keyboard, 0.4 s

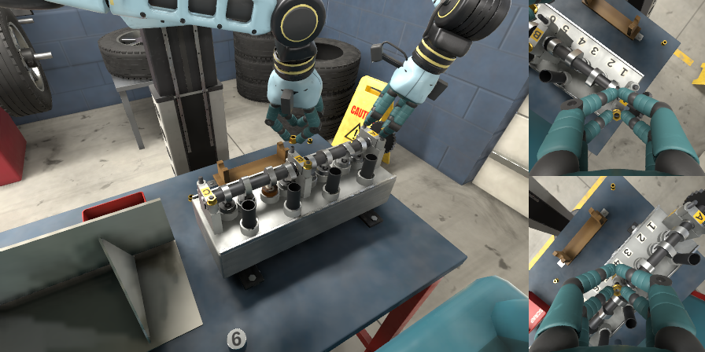R 58 295 467, 10 96 28, 95 0 -33, 0, tips 19 -7 129, 19 5 128, -19 13 131, -19 -12 131. L 224 305 500, -31 94 15, 44 0 90, 0, tips 19 8 129, 19 -6 128, -19 -12 130, -19 13 130. Base. Camera 509, 0 66 75, 100 0 0

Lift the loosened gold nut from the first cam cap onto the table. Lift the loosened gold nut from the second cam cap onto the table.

R> d1 r1 thumb 0 6 -3 index 0 -8 -5 middle 0 -8 -5 ring 0 7 -5 L> r12 w1 thumb 0 -9 -4 index 0 14 -6 middle 0 13 -7 ring 0 -13 -7
